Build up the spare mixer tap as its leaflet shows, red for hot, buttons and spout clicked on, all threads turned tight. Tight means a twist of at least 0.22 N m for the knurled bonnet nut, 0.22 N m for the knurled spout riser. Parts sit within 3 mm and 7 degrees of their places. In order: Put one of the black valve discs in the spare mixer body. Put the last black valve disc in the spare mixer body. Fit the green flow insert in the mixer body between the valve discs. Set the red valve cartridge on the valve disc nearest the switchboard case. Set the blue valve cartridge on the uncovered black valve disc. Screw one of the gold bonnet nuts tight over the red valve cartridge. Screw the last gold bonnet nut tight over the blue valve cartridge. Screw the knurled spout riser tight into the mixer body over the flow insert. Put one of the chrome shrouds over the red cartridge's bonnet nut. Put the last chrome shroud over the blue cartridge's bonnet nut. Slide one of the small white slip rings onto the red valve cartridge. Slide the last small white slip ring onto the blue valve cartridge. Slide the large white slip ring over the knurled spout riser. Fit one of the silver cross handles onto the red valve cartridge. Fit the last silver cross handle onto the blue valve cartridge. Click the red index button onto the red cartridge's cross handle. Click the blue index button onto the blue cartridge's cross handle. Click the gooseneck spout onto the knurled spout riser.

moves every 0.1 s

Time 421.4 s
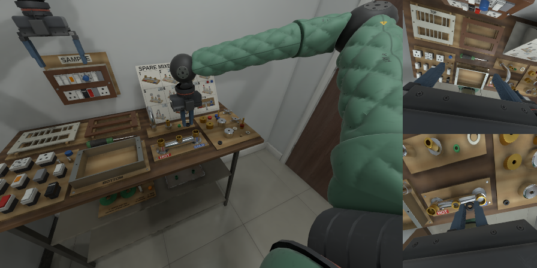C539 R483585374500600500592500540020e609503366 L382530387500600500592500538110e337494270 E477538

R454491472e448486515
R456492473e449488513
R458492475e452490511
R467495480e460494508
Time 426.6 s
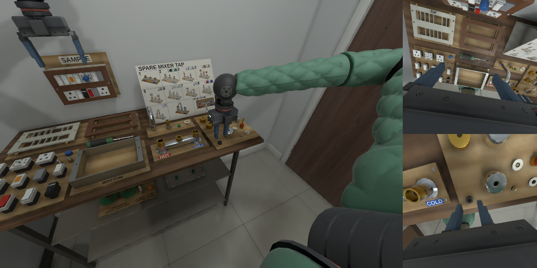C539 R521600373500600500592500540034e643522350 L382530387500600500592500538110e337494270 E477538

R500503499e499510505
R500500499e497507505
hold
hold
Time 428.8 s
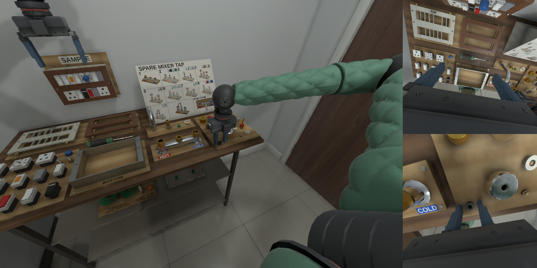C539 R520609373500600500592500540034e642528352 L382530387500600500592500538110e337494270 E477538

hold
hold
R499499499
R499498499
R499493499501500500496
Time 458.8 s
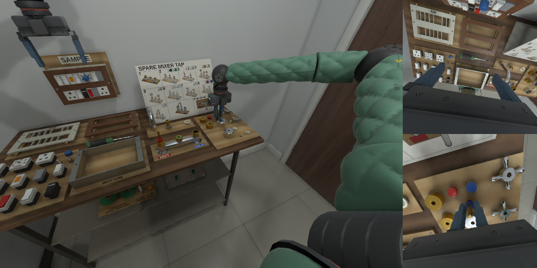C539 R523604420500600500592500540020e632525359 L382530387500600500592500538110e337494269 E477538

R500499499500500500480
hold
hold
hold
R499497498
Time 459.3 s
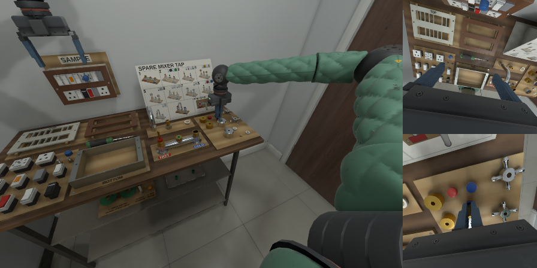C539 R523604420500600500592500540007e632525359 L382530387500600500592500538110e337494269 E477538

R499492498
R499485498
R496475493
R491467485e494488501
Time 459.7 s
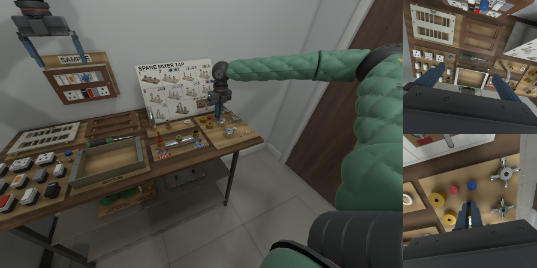C539 R522599419500600500592500540007e633524359 L382530387500600500592500538110e337494269 E477538

R483467473e491485502
R476472463e488485504
R472481458e485488507
R470486456e482488509
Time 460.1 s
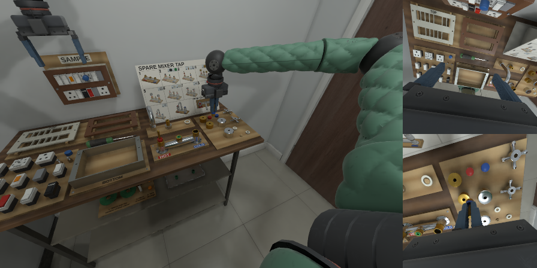C539 R513587406500600501592499540007e630517359 L382530387500600500592500538110e337494269 E477538

R471491456e480489510
R472492455e480490510
R471493455e478490511
R473493458e478488510
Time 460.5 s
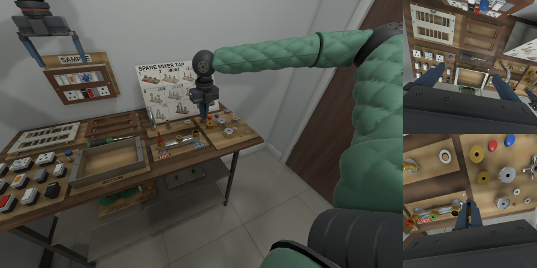C539 R501585387500600501592499540007e624513361 L382530387500600500592500538110e337494270 E477538

R478495466
R484498475
R490502485
R495503491
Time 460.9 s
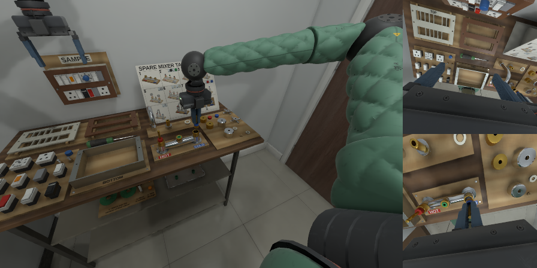C539 R494584377500600500592500540007e618509364 L382530387500600500592500538110e337494270 E477538

R498502496
R499501498
hold
R500499499
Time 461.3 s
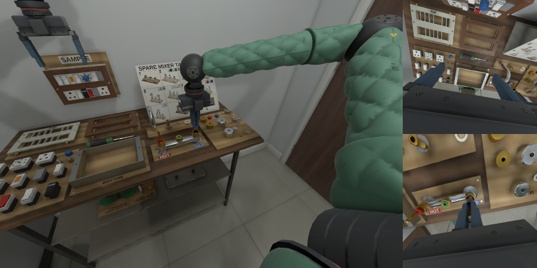C539 R493586376500600500592500540007e617510364 L382530387500600500592500538110e337494270 E477538

hold
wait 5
R501503499
R501508499
R500509499
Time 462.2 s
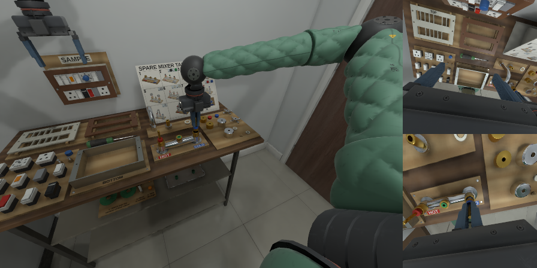C539 R494588376500600500592500540007e618511365 L382530387500600500592500538110e337494270 E477538

R500506499
R500506498
R500508498
Re494502504
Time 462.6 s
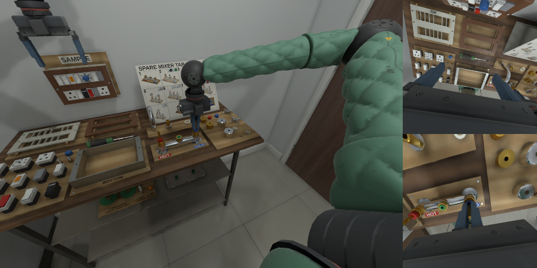C539 R494591376500600500592500540007e617512365 L382530387500600500592500538110e337494270 E477538

R500503499
hold
hold
R500506499
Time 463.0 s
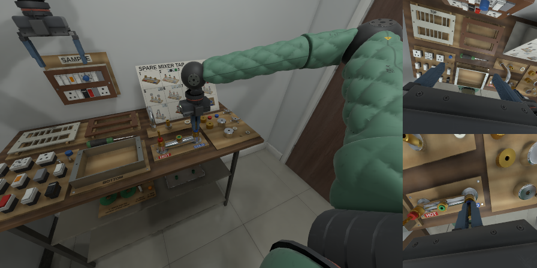C539 R494591376500600500592500540007e617512366 L382530387500600500592500538110e337494270 E477538

R500510499
R500512499
R500513499
hold
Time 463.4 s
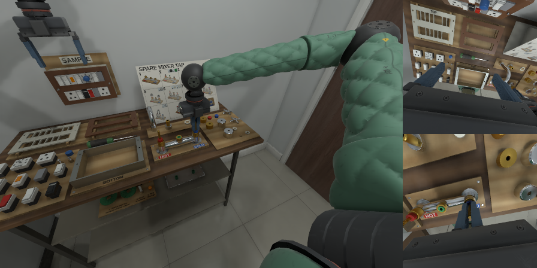C539 R493592377500600500592500540008e617513367 L382530388500600500592500538110e337494271 E477538

R500512499
R500506499
R500501499500500500510
R500500499
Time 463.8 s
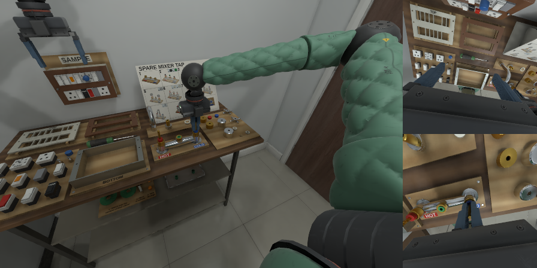C539 R493592376500600500592500540008e617513366 L382531388500600500592500538110e337494270 E477538

hold
hold
R500499498
R500494498
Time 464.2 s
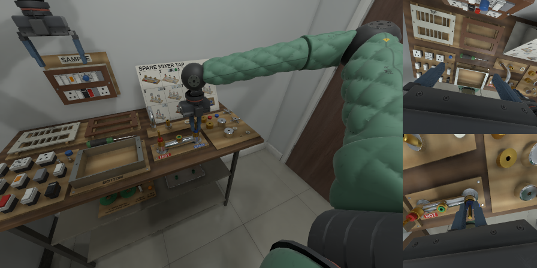C539 R494592376500600500592500540018e617513366 L382530387500600500592500538110e337494270 E477538

R500486499e497494500
R501472500e498489497
R503464503500499500534e499490496
R506468508500492500500e503495496
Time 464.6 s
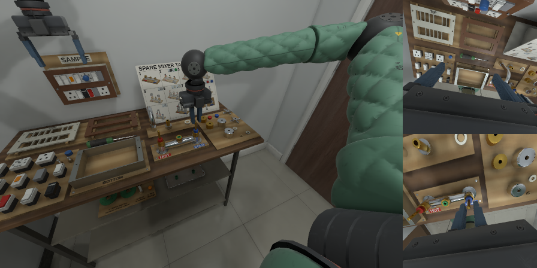C539 R494581377500600500591500541023e619509363 L382530387500600500592500538110e337494270 E477538

R508480513500483500500e503502499
R508491513500471500500e502509502
R508497512500461500500e502511503
R508502512500456500500e501513504
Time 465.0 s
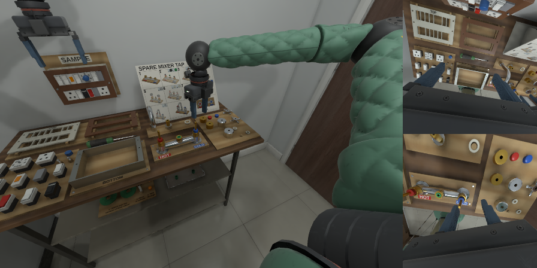C539 R498578383500600500563500578052e622511362 L382530387500600500592500538110e337494270 E477538

R508503513500455500500e501514504
R509505514501455500500e502515504
R509507515501455500500e502515504
R510508516500455500500e501514504
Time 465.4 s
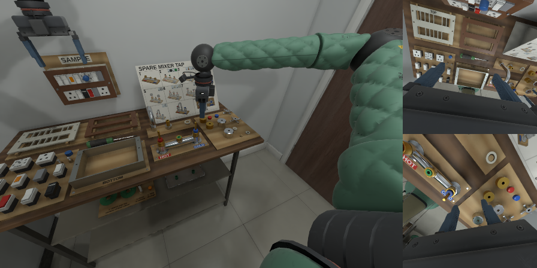C539 R502581390499600500502500600052e625516362 L382530387500600500592500538110e337494270 E477538

R510509516500455499500e501515504
R510509515501456500500e501513503
R509510514501456500500e499513504
R508510513500455500500e500513504
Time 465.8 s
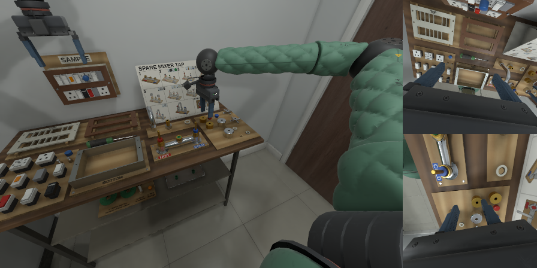C539 R506586397500600500441500581052e628522362 L382530387500600500592500538110e337494270 E477538

R508510512500455500500e499512504
R507510512501460500500e498511504
R507511511501466500500e498511504
R506515509500480500500e497509504
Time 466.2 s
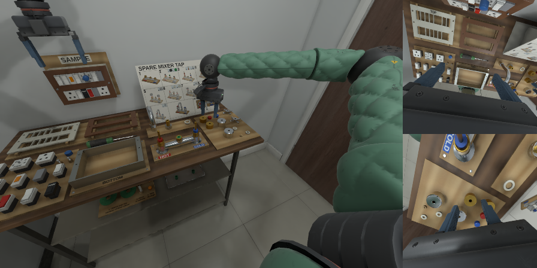C539 R509591402500600500408500539052e629526362 L382530387500600500592500538110e337494269 E477538

R505517508e495509505
R503513506
R501508502
R500504499
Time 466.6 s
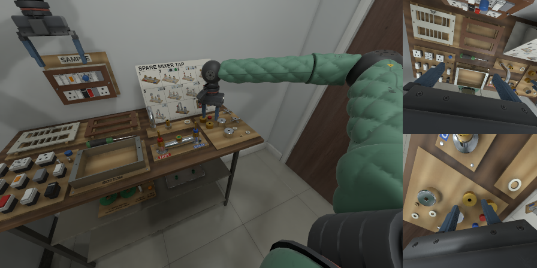C539 R511597404500600500407500537052e630529362 L382530387500600500592500538110e337494269 E477538

hold
R500499498
hold
hold
hold
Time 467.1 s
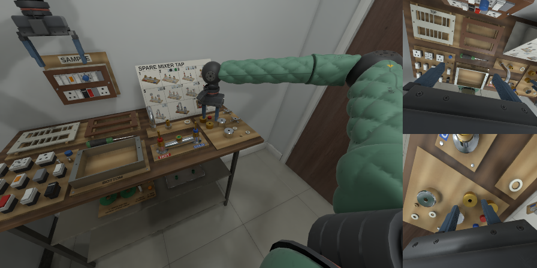C539 R511597404500600500407500537052e630529362 L382530387500600500592500538110e337494269 E477538

R499510499
R498520498
R499522498
R499517498
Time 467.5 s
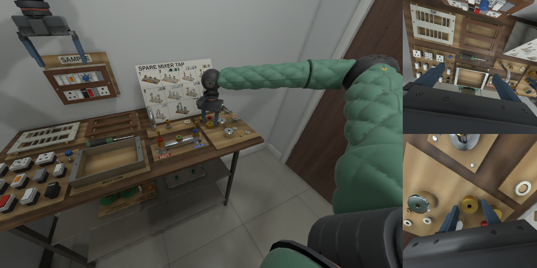C539 R510605404500600500407500537052e629532363 L382530387500600500592500538110e337494269 E477538

R500510499
R500506499
R499502499
R499500498500500500475
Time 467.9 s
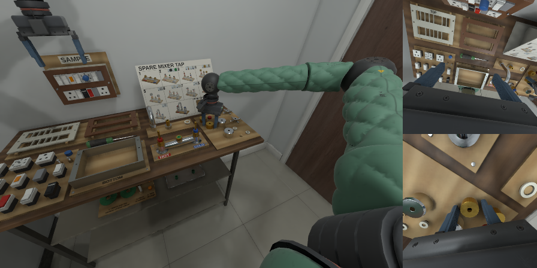C539 R510608404500600500407500537052e629533364 L382530387500600500592500538110e337494269 E477538

Re493497504
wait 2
R500499499
hold
R500498499
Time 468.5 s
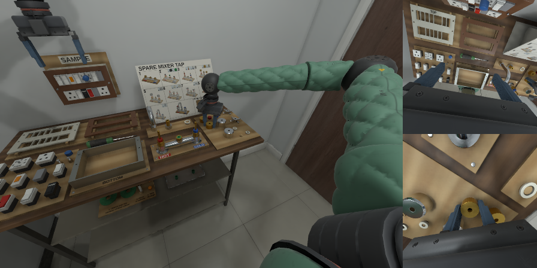C539 R510608404499600500407500537039e629533363 L382530387500600500592500538110e337494269 E477538

R500493499
R499485498
R497471497
R494459494
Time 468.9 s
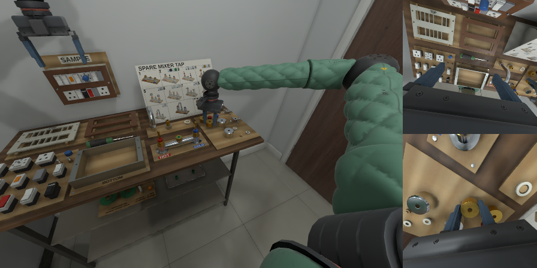C539 R510603404500600500407500537038e629531363 L382530387500600500592500538110e337494269 E477538

R486453487e488481504
R478456480500498499500
R469462474500489499500
R465471470500480500500e470485514
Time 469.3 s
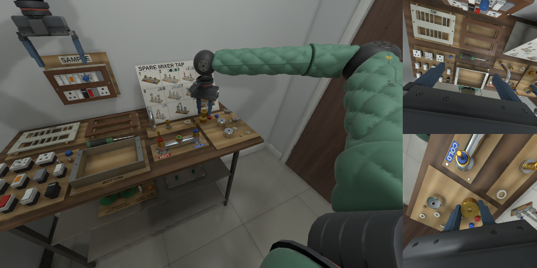C539 R501585397500600500405500531038e624523365 L382530387500600500592500538110e337494269 E477538

R462480467500477500500e467486515
R460484464500478500500e463487516
R458488464500480500500e460489517
R458490464500481500500e458491517
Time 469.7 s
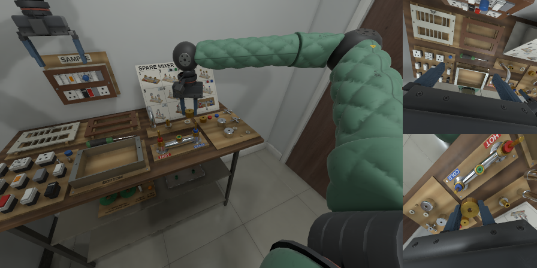C539 R485578383500600500400500499038e611516370 L382530387500600500592500538110e337494269 E477538

R458493463500482500500e456493517
R458493463500481501500e455493515
R460497464499480501500e455495514
R463501466499479500500e455499513
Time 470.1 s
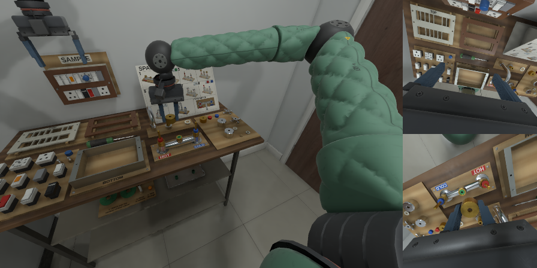C539 R468577368500600500404500472038e593512376 L382531387500600500592500538110e337494269 E477538

R472506475500486500500
R482510484
R492510492
R498507496
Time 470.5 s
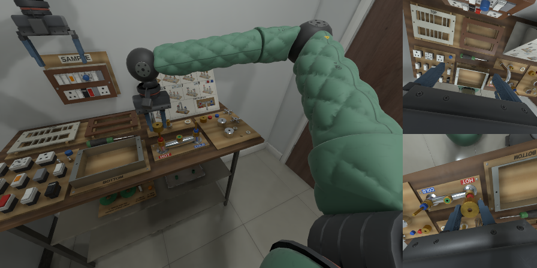C539 R459580360500600500408500460038e583512379 L382530387500600500592500538110e338494269 E477538

R501504499
R501502500
hold
hold
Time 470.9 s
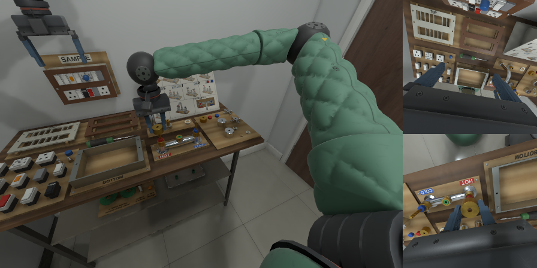C539 R459582360500600500408500460038e583513379 L382530387500600500592500538110e337494269 E477538

hold
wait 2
R502498499
hold
hold
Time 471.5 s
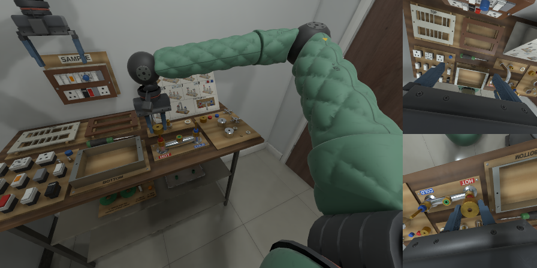C539 R459582360500600500408500460038e583513379 L382530387500600500592500538110e337494269 E477538

hold
R500504499
R500508500
R501508500
R501505499
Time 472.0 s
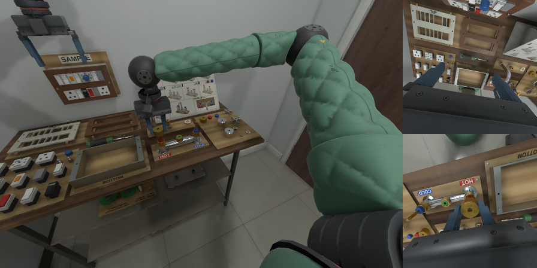C539 R459585361500600500408500460038e583515380 L382530387500600500592500538110e338494269 E477538

R501503499e497503502
R501502499
hold
hold
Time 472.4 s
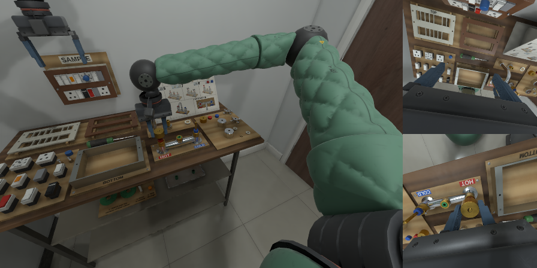C539 R459587361500600500408500460038e583515380 L382531387500600500592500538110e337494269 E477538

hold
R500504499
R500511499
R501514499
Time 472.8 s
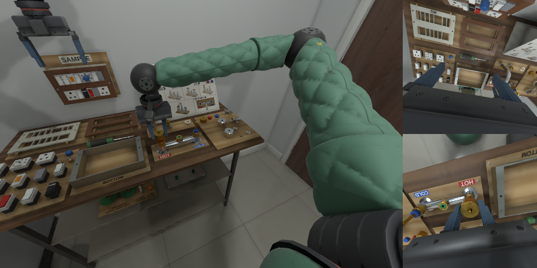C539 R459590361500600500408500460038e582517381 L382531387500600500592500538110e337494269 E477538

R501513499
R501510499
R501506499500504500500
R501502499500521500500e495498500
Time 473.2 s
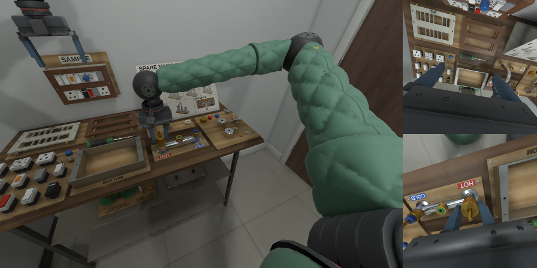C539 R459594361500600500406500465039e582520381 L382530387500600500592500538110e337494269 E477538

R500500499500541500500
R500500499500552500500e496493499
R501500499500553500500
R501500499500552500500e496493499
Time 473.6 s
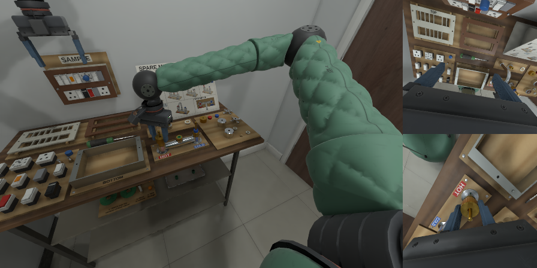C539 R459594361500600500407500536038e581515380 L382530387500600500592500538110e337494270 E477538

R501500499500553500500
R501500499500554500500e495492498
R501500499501553500500
R501500499501552500500e494492498
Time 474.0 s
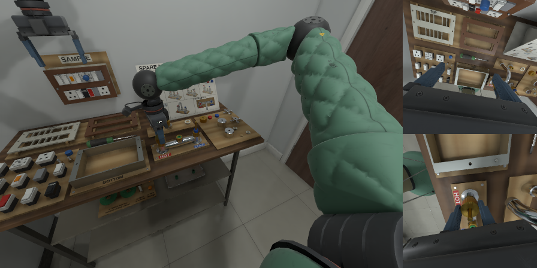C539 R459594361500600500458500591039e581510379 L382530387500600500592500538110e337494270 E477538

R501500499500553500500
R501500499500553500500e494490498
R501500499501554500500
R501500499501553500500e494491498
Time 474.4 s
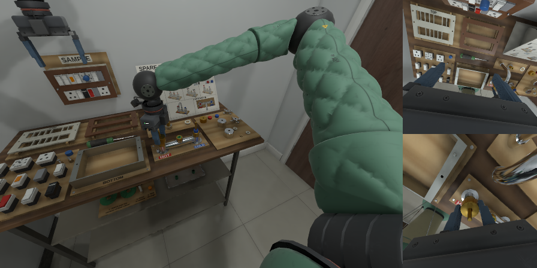C539 R459594361500600500533500594038e580505377 L382531387500600500592500538110e337494270 E477538

R501500499501553500500e493490497
R501500499501553500500e492488496
R501500498501553500500
R501500498500553500500e491487496
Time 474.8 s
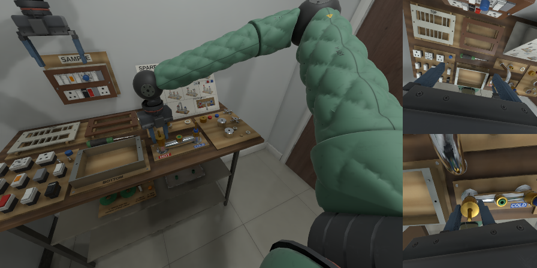C539 R459594361499600500589500545038e579499375 L382530387500600500592500538110e337494270 E477538

R501500498500553500500
R501500498500553499500e489487496
R501500498500553500500
R501500498500553500500e490487495
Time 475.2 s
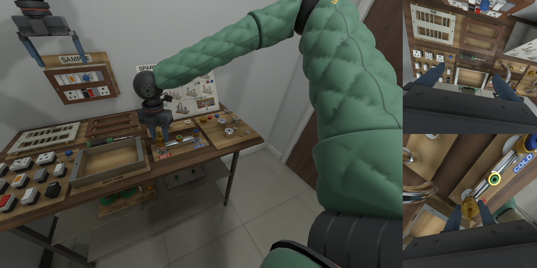C539 R459594361500600500595500469038e576492372 L382530387500600500592500538110e337494270 E477538

R501500498500552500500
R500500498500553500500e486484493
R500500498500550500500
R500500498500531500500
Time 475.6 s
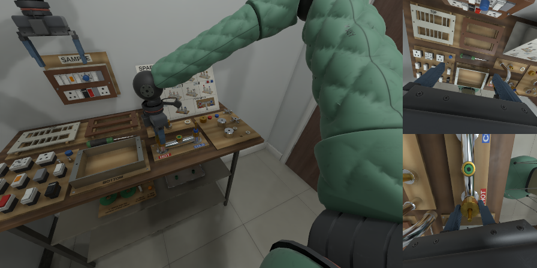C539 R459594361500600500552500414038e573484368 L382530387500600500592500538110e337494270 E477538

hold
R500500498500502500500
hold
hold
R500500498500499500510
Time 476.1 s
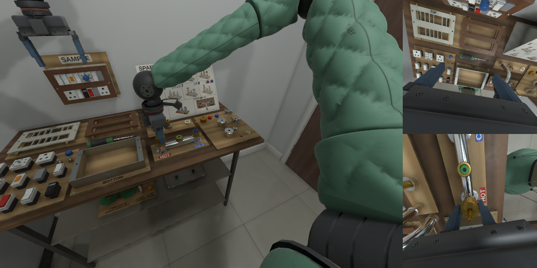C539 R459594361500600500547500412038e573483367 L382530387500600500592500538110e337494270 E477538

hold
hold
hold
R501499499500496500500
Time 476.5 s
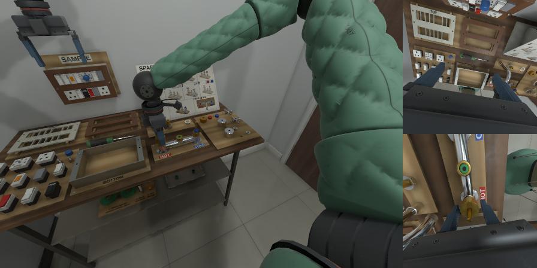C539 R459594361500600500548500412048e573483368 L382530387500600500592500538110e338494270 E477538

R501499500500477500500e499512508
R501499500500457500500
R501498500500447500500e505524513
R502499499500445500500
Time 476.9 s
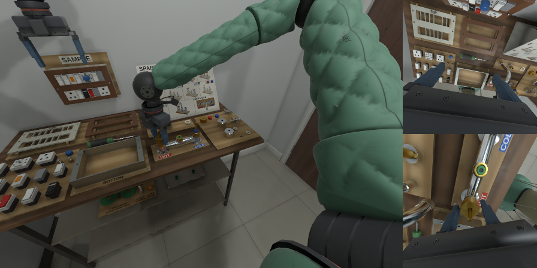C539 R459595361500600500585500448048e575489371 L382531387500600500592500538110e337494270 E477538

R501499499500444500500e504523511
R501499499500444500500
R500498499500444500500e502521510
R501499499500445500500
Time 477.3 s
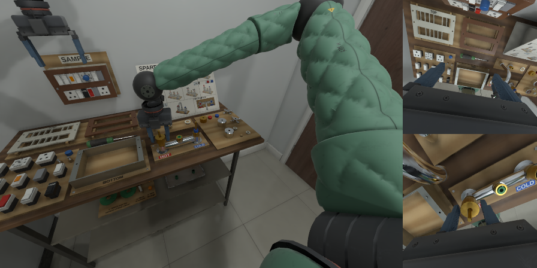C539 R459594361500600500596500527048e578497374 L382530387500600500592500538110e337494269 E477538

R501499499500445500500e501521509
R501499499500444500500
R501499500500444500500e499518507
R501499500500444500500
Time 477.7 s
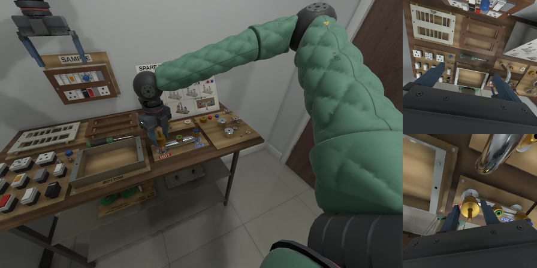C539 R459594361500600500548500588048e579504377 L382530387500600500592500538110e337494269 E477538

R501498499500444500500e499516506
R501499499500444500500
R500499499500443500500e498516506
R500499499500444500500
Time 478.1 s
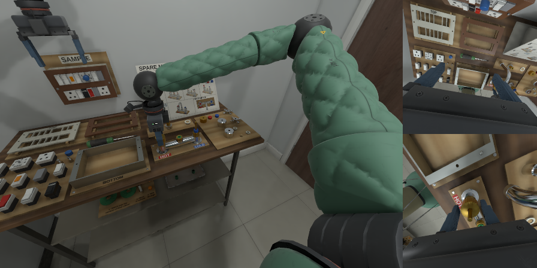C539 R459594361500600500468500595048e581509379 L382530387500600500592500538110e337494269 E477538

R500498499500444500500e498516506
R501499499500443500500
R501499499500444500500e499515505
R501499499500444500500
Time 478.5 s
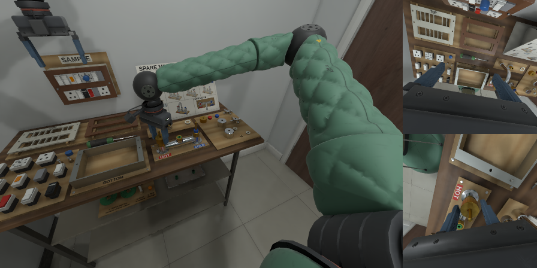C539 R459595360500600500409500542048e581515380 L382531387500600500592500538110e337494269 E477538

R501498499501444500500e498514504
R501498499500443500500
R501499499500443500500e498513504
R501499500500444500500
